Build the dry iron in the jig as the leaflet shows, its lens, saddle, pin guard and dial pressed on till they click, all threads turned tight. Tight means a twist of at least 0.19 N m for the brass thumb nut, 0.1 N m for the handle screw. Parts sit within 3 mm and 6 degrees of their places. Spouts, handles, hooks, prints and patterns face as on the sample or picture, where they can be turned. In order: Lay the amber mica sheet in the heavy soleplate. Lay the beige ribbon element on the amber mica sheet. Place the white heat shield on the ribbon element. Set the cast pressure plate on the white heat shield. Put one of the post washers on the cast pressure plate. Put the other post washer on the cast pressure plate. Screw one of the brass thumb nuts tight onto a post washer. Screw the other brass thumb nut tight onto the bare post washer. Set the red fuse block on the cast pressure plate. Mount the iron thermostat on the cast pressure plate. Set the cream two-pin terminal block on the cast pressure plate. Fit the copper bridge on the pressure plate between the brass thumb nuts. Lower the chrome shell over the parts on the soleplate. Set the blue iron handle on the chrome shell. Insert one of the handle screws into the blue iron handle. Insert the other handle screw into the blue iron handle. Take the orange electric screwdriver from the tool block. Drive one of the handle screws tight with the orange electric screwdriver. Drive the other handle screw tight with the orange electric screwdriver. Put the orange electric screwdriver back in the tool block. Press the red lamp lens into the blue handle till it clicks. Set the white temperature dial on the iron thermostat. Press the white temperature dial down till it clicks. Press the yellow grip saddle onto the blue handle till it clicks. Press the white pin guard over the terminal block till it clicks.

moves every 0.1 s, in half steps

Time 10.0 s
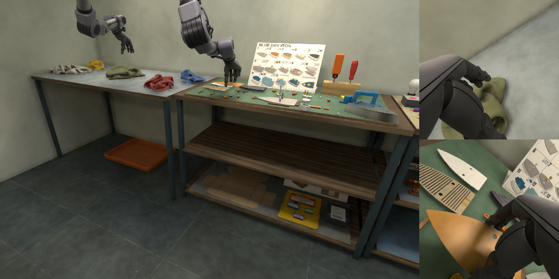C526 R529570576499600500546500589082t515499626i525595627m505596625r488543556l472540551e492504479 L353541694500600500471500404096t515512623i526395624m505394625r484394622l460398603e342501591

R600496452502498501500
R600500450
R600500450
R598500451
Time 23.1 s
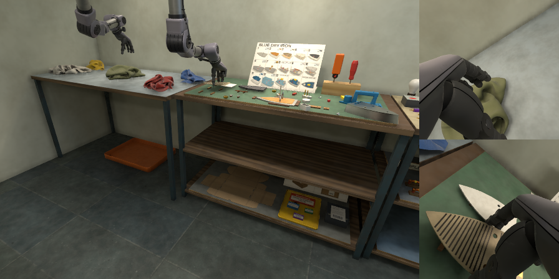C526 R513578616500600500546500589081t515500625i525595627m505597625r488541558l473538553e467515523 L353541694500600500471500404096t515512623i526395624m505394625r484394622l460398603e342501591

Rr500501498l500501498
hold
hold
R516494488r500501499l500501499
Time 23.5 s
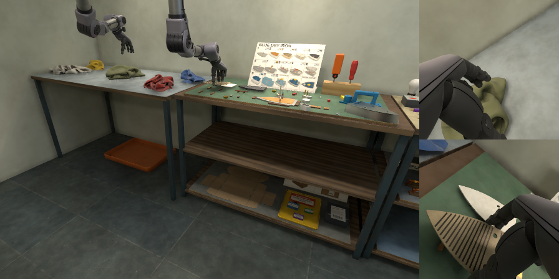C526 R513578616500600500546500589081t515500625i525596627m505597625r488542556l473539552e467515523 L353541694500600500471500404096t515512623i526395624m505394625r484394622l460398603e342501591

R535486475
R557478454
R571474444501500502500
R581474436
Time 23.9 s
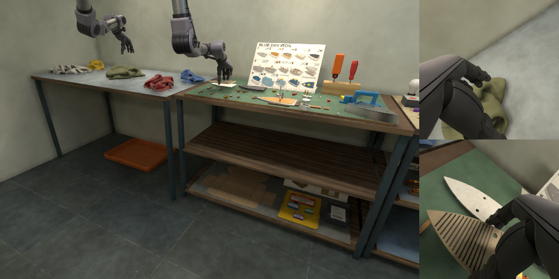C526 R521574610500600500546500589081t515500625i525596627m505597625r488543555l472540551e476515514 L353541694500600500471500404096t515512623i526395624m505394625r484394622l460398603e342501591

R589478432
R589484432
R589490432
R590494428501500502500
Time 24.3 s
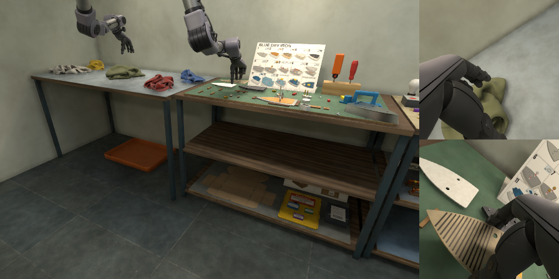C526 R541570593499600501546500589081t515500625i525596627m505597625r488543555l472540551e495510499 L353541694500600500471500404096t515512623i526395624m505394625r484394622l460398603e342501591

R592496429
R592498429502500501500
R589500432
R587502430502500501500
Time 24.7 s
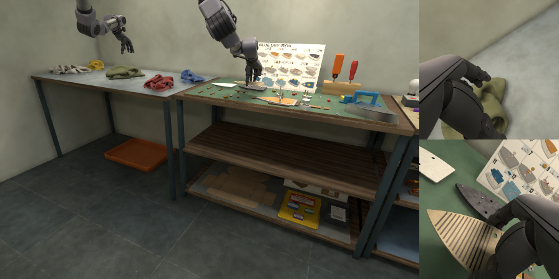C526 R558570580498600502546499589081t515500625i525596627m505597625r488543555l472540551e513498487 L353541694500600500471500404096t515512623i526395624m505394625r484394622l460398603e342501591

R587502430
R590506428
R587508432
R581510436499502502500
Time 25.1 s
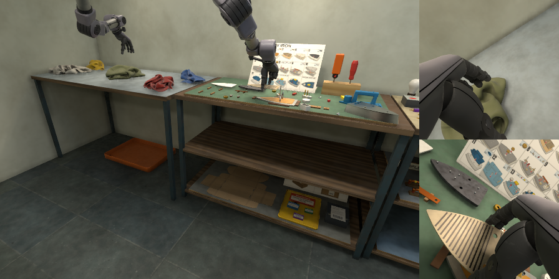C526 R578571564497600503546499589081t515500625i525596627m505597625r488543555l472540551e524486483 L353541694500600500471500404096t515512623i526395624m505394625r484394622l460398603e342501591

R575510443
R559510455502500501500
R544508465
R530506475
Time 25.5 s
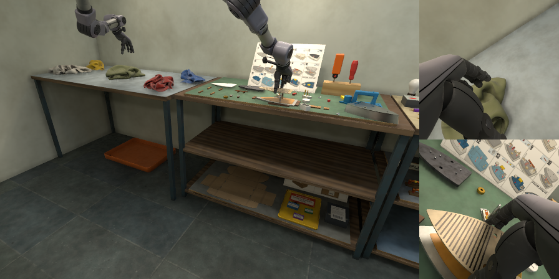C526 R591573553497600504546498589081t515500625i525596627m505597625r488543555l472540551e530481485 L353541694500600500471500404096t515512623i526395624m505394625r484394622l460398603e342501591

R516502488
R508502494
hold
hold
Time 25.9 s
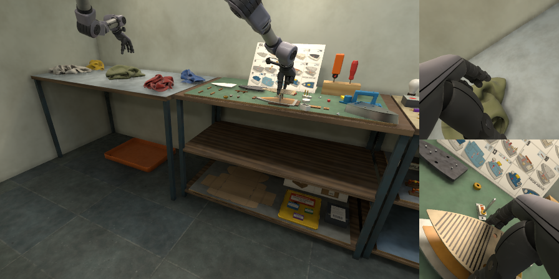C526 R593573551496600503546499589081t515500625i525596627m505597625r488543555l472540551e531481487 L353541694500600500471500404096t515512623i526395624m505394625r484394622l460398603e342501591

R500500500
hold
hold
R500504500
R498510499
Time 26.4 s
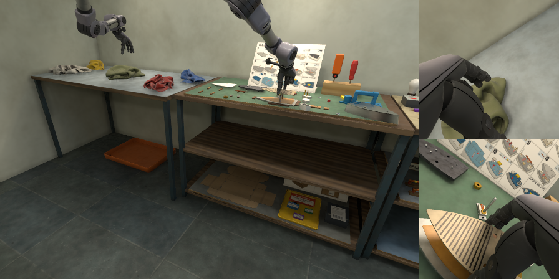C526 R593574551497600503546499589081t515500625i525596627m505597625r488543555l472540551e531481487 L353541694500600500471500404096t515512623i526395624m505394625r484394622l460398603e342501591

R498512499
R500510500
R500506500
R500504500
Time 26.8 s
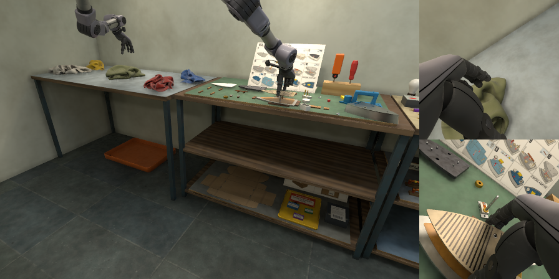C526 R593576551497600503546499589081t515500625i525596627m505597625r488543555l472540551e530483488 L353541694500600500471500404096t515512623i526395624m505394625r484394622l460398603e342501591

R501504498
hold
hold
hold
R500510500
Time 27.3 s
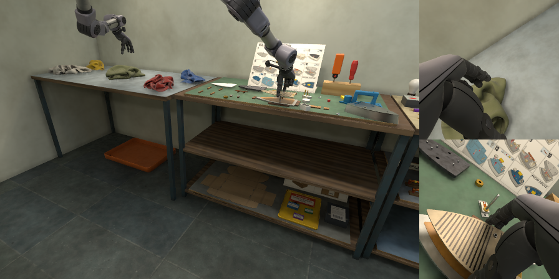C526 R593577551497600503546499589081t515501625i525596627m505597625r488543555l472540551e530483489 L353541694500600500471500404096t515512623i526395624m505394625r484394622l460398603e342501591

R500520500
R500526500
R500526500
R500522500
